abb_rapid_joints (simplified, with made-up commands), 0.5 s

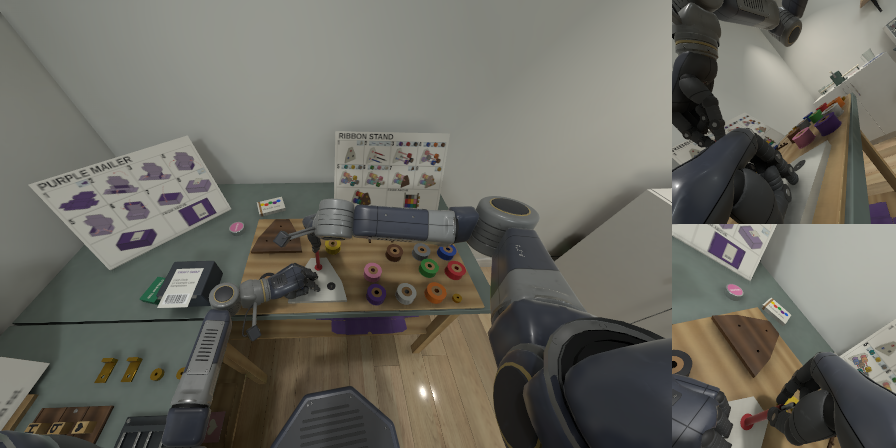R joints 25 77 -92 100 44 -74 66, 501 -12 136, 0 -1 -100, 97 25 0, 0, tips 20 37 124, 16 58 125, 6 45 63, -10 42 56, -22 42 51. L joints 61 10 -68 84 87 -68 -87, 429 2 29, 17 -63 -75, -21 73 -66, 0, tips 21 -44 80, 24 -49 125, 6 -44 75, -10 -40 66, -23 -38 59. Torso joints 580. Base. Camera 111 -11 641, 67 -10 -73, -15 -99 0
T_ROB_R: MoveAbsJ [24.8,77.4,-91.7,100.4,43.6,-73.9,65.9], v10, fine, tool0;
T_ROB_R: g_MoveTo 0.0;
T_ROB_R: Set_thumb [20.2,36.9,123.8];
T_ROB_R: Set_index [16.2,57.8,125.0];
T_ROB_R: Set_middle [6.5,45.3,63.0];
T_ROB_R: Set_ring [-10.0,42.2,56.2];
T_ROB_R: Set_little [-22.0,42.2,51.2];
T_ROB_L: MoveAbsJ [60.7,9.9,-68.3,84.0,87.2,-67.7,-87.1], v10, fine, tool0;
T_ROB_L: g_MoveTo 0.0;
T_ROB_L: Set_thumb [21.3,-44.2,80.1];
T_ROB_L: Set_index [23.6,-49.0,125.1];
T_ROB_L: Set_middle [5.9,-43.6,74.8];
T_ROB_L: Set_ring [-9.8,-40.3,66.0];
T_ROB_L: Set_little [-22.7,-38.5,59.4];
Set_torso [580.0];
Set_base [0.0,0.0,0.0];

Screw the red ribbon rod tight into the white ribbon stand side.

T_ROB_R: MoveAbsJ [38.5,69.3,-86.3,92.6,73.0,-53.4,30.3], v150, fine, tool0;
T_ROB_R: g_MoveTo 10.8;
T_ROB_R: Set_thumb [15.1,29.2,123.9];
T_ROB_R: Set_index [15.3,64.6,124.9];
T_ROB_R: Set_middle [6.5,43.7,72.3];
T_ROB_R: Set_ring [-10.0,40.8,62.6];
T_ROB_R: Set_little [-20.9,39.8,57.4];
T_ROB_L: MoveAbsJ [59.9,10.2,-68.5,82.7,86.6,-66.9,-88.0], v20, fine, tool0;
T_ROB_L: Set_thumb [21.0,-43.9,79.8];
T_ROB_L: Set_index [20.1,-34.3,118.7];
T_ROB_L: Set_middle [5.9,-43.6,74.7];
T_ROB_L: Set_ring [-10.2,-40.5,65.6];
T_ROB_L: Set_little [-22.7,-38.5,59.3];
Set_torso [579.1];
Set_base [-0.1,0.0,0.0];
